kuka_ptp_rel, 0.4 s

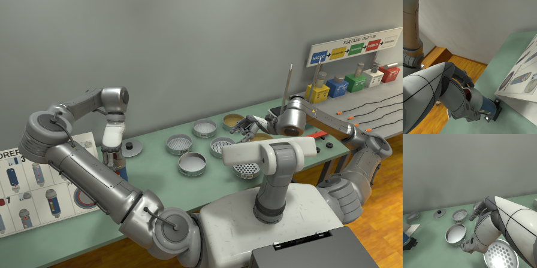R joints 47 66 -22 131 -111 65 -90, 503 -99 983, 6 73 -68, 100 -7 1, 36, tips 13 15 134, 16 87 135, 7 47 80, -11 43 71. L joints 112 71 -119 86 -55 109 9, 508 366 961, 0 1 -100, 96 -27 0, 56, tips 11 -6 135, 26 -76 135, 7 -80 135, -11 -46 60. Torso joints 564. Base. Camera -304 261 1711, 75 -20 -63, -26 -97 1

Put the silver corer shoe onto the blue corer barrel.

R: PTP_REL {A1 0.15, A2 -0.15, A3 -0.14, A4 -0.19, A5 -0.03, A6 0.08, A7 -0.07}
L: PTP_REL {A1 -2.10, A2 6.60, A3 -2.86, A4 -1.65, A5 18.08, A6 -11.21, A7 33.54}
L: GRIP(39.0)
L: SET_thumb({thumb_x 0.8, thumb_y -4.7, thumb_z 0.0})
L: SET_middle({middle_x -0.4, middle_y 5.1, middle_z -1.5})
